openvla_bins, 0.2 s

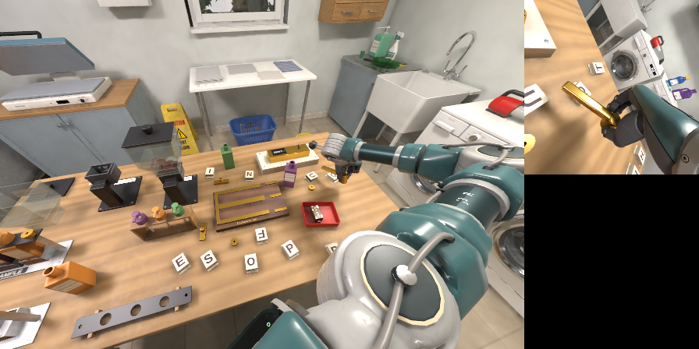R 340 11 731, 19 79 58, 75 -50 44, 17, tips 16 29 124, 24 58 125, 6 62 126, -10 42 56, -22 41 52. Base. Head -41 47. Camera 636, 0 -68 -73

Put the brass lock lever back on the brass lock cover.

110 101 135 137 134 142 4 129 133 125 127 126 126 128 126 126 128 128 128 128 128 128 128 128 128 128 128
